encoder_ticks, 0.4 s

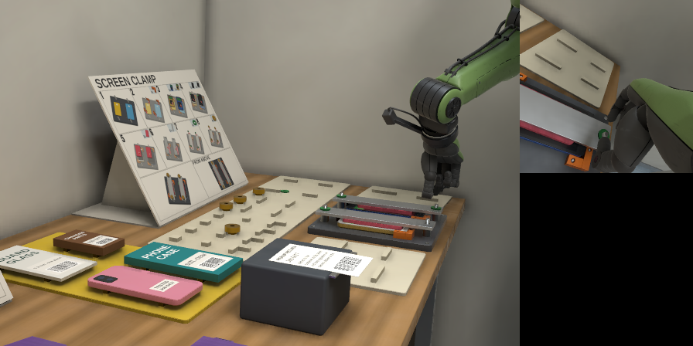R joints -43 19 110 -99 157, 44 -321 54, 2 1 -100, -85 -53 -2, 15, tips 17 26 106, 18 68 108, 7 43 74, -10 40 66. Torso joints 903. Base. Camera 902 616 345, -45 -87 -20, -89 45 4
1559,2259,3304,919,3831,15,17,26,106,18,68,108,7,43,74,-10,40,66,903,0,0,2048

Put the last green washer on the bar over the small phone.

1590,2323,3301,983,3682,15,17,25,106,18,68,108,7,43,75,-10,40,65,903,0,0,2048
